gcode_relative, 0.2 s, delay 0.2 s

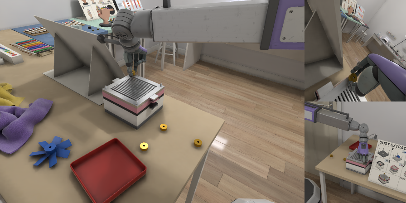R 798 -27 879, 0 0 -100, 37 -93 0, 20, tips 15 27 122, 24 62 123, 6 63 123, -9 32 79, -18 32 71. Base. Camera 391 517 1216, 40 -71 -58, -85 -52 5

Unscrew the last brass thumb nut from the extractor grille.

G91 G1 X-0.1 Y0.2 Z-0.3 A0.0 B0.1 C1.0 S2.1
M100 (thumb) -0.2 -0.3 0.4
M100 (index) -0.3 -1.7 0.0
M100 (middle) 0.0 -1.6 -1.4
M100 (ring) 0.1 -0.6 -2.2
M100 (little) 0.9 0.7 -2.1
